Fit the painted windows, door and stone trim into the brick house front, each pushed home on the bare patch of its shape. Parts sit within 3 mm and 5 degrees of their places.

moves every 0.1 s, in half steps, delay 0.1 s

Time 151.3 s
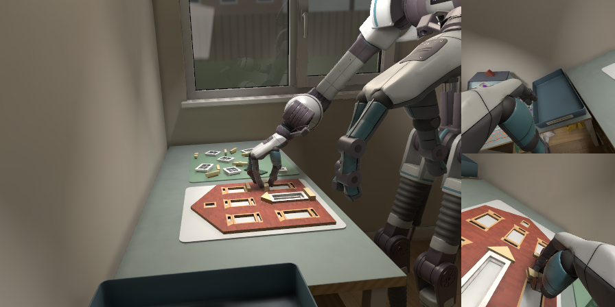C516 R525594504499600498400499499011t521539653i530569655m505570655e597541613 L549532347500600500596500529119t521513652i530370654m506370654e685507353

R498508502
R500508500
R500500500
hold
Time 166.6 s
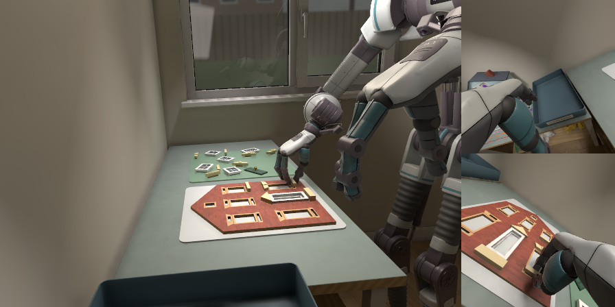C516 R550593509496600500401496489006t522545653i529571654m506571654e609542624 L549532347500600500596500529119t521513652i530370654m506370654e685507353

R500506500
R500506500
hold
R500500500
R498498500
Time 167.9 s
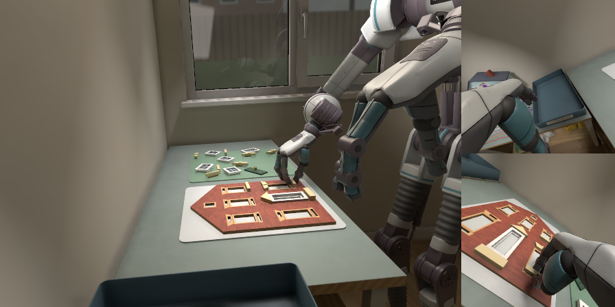C516 R550593509496600500401496489006t521545653i529571654m506571654e609542624 L549532347500600500596500529119t521513652i530370654m506370654e685507353

R500498500i500501500m500501500
R500494500t500499500i500501500m500501500
R502486500499500496500t500498500i500502500m500502500
R504480501498500492500t500496500i500504500m500503500
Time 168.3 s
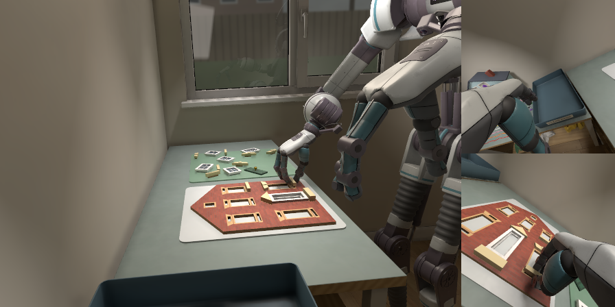C516 R550592509496600500401496489010t521543653i529574655m506573654e609542624 L549532347500600500596500529119t521513652i530370654m506370654e685507353

R513480501t500497500i500503500m500503500
R523488503
R523500503
R515506501m500501500
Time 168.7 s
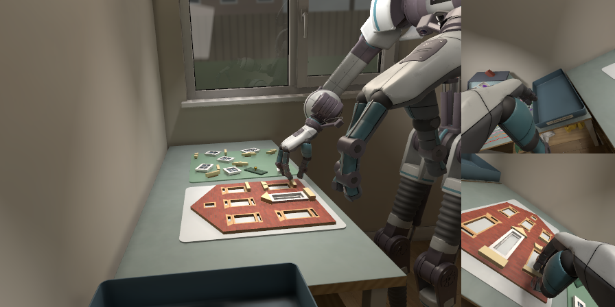C516 R553589509499600500401499489017t521540653i529577655m506576654e609541625 L549532347500600500596500529119t521513652i530370654m506370654e685507353

R506510501
R502512500
R500508500
hold
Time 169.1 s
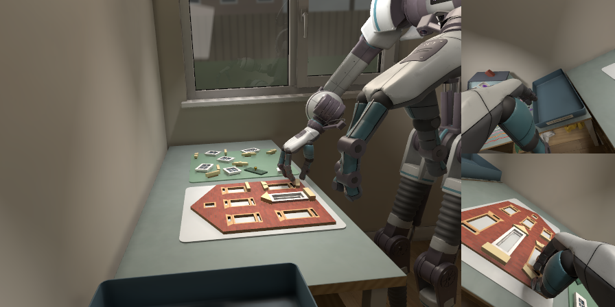C516 R554591509499600500401499489017t521540653i529577655m506577654e610541625 L549532347500600500596500529119t521513652i530370654m506370654e685507353

R500490500
R498480500
R498482498
hold
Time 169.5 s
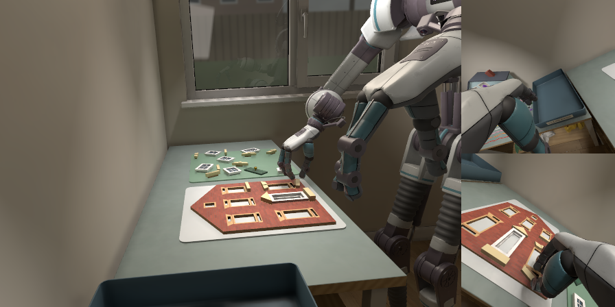C516 R554589509499600499401499489017t521539653i529577655m506577654e610541625 L549532347500600500596500529119t521513652i530370654m506370654e685507353

hold
hold
R499494513500502500500
R498488527500506500500t500498500i500502500m500502500
R495490552500512500500t500496500i500504500m500503500e506474538
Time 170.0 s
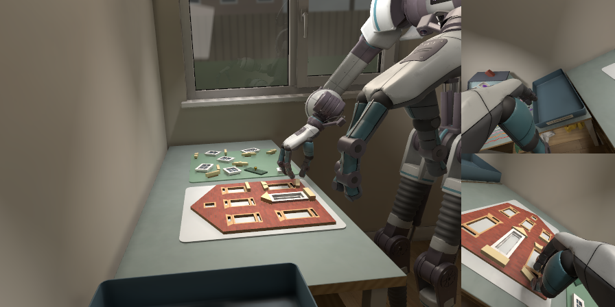C516 R554588510499600500401499490017t521539653i529577655m506577654e610541626 L549532347500600500596500529119t521513652i530370654m506370654e685507353

R496496573500518498500e516466552
R495500595500522498500e525458566
R495500606500524500500e530452571
R496502612502526500500e531444573
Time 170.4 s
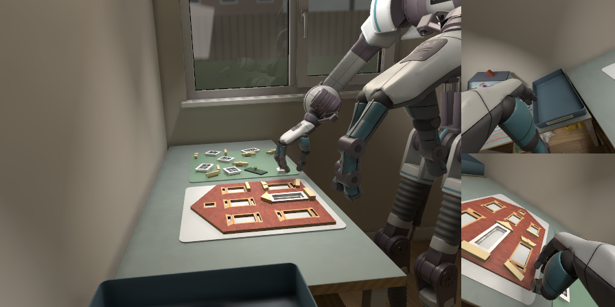C516 R553587523500600499400500501024t521536653i529580655m506580654e613535636 L549532347500600500596500529119t521513652i530370654m506370654e685507353

R494500610502526500500e528438570
R494500610502526500500e527434566
R496504612502526500500e524432564
R492498610500526502500e522426561
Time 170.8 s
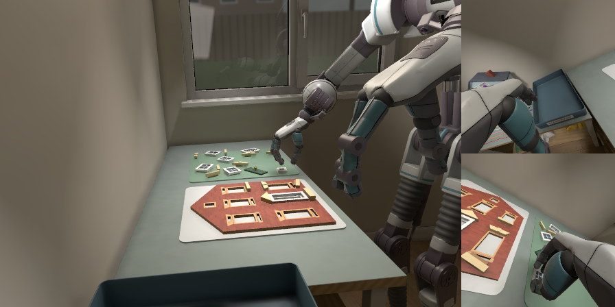C516 R552587546500600499402500519024t521536653i529581655m506580654e619522650 L549532347500600500596500529119t521513652i530370654m506370654e685507353

R494500610500526500500e517420558
R494498610502526500500e514416552
R494500612502526500500e508412547
R494500610502526500500
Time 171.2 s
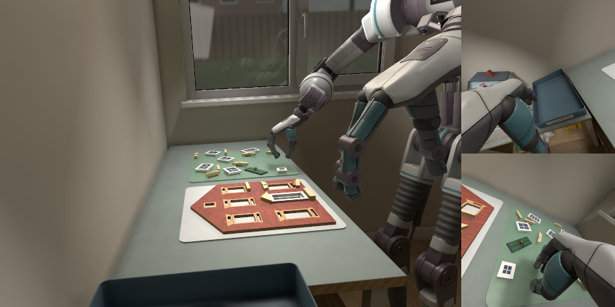C516 R551587569500600499407500537025t521536653i529581655m506580654e623505663 L549532347500600500596500529119t521513652i530370654m506370654e685507353

R494502610502526500500
R492498610500526500500
R492500612500526500500
R494502612502526500500
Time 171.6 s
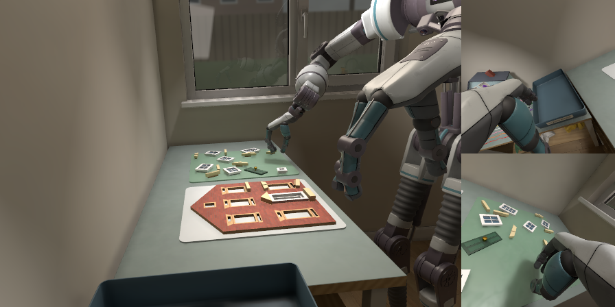C516 R550587592499600500416500553025t521536653i529581655m506580654e623485671 L549532347500600500596500529119t521513652i530370654m506370654e685507353

R493500608502526500500
R494500593502524500500
R495504577502520500500
R499510549500512498500
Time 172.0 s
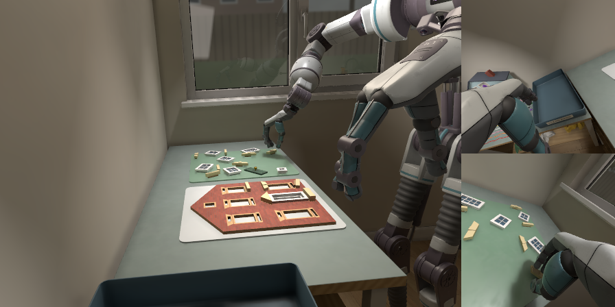C516 R549587614499600500426499568025t521536653i529581655m506580654e619464674 L549532347500600500596500529119t521513652i530370654m506370654e685507353

R500512527500506498500
R500508510
hold
hold
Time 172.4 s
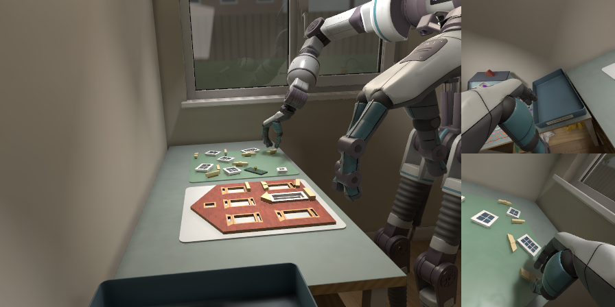C516 R549589621500600500431500572025t521536653i529581655m506580654e617460674 L549532347500600500596500529119t521513652i530370654m506370654e685507353

hold
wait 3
R500508500
R500516500502498502500
R500524500
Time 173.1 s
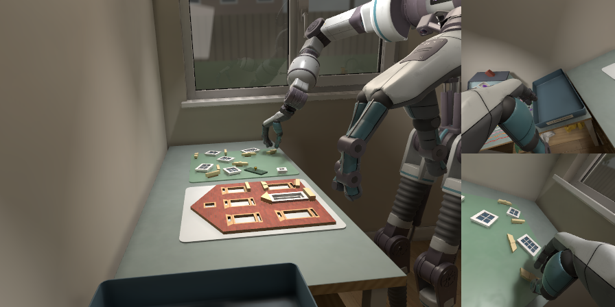C516 R549590621500600500431500572025t521536653i529581655m506580654e618461674 L549532347500600500596500529119t521513652i530370654m506370654e685507353

R500524500t500502500i500498500m500498500
R500520500t500505500i500495500m500495500
R498514500
R498510500t500504500i500495500m500495500
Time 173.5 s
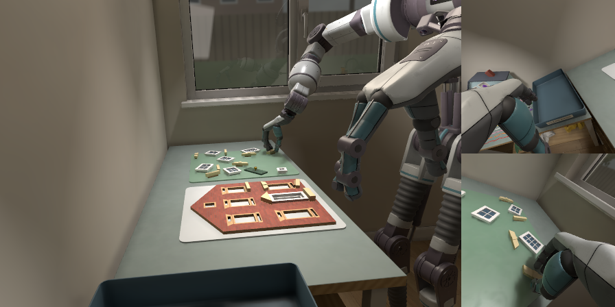C516 R549594621500600501430499571021t521537653i529579655m506578654e620468674 L549532347500600500596500529119t521513652i530370654m506370654e685507353

Rt500504500i500495500m500495500
Rt500499500i500495500m500495500
Rt500502499i500498499m500499499
Rt501510497i500495498m500499498
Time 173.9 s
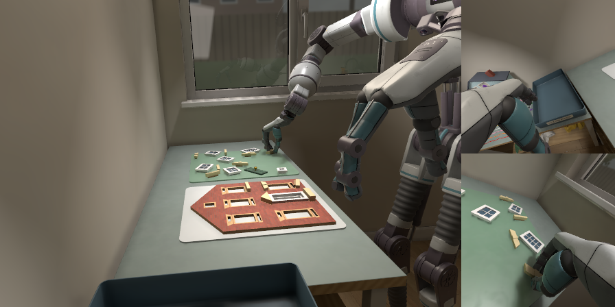C516 R548595621499600501430499571014t521539654i529573655m506572655e621469674 L549532347500600500596500529119t521513652i530370654m506370654e685507353

Rt502518495i500492497m500498498
Rt502518494i500490496m500495498
Rt502516495
Ri500489496m500494498
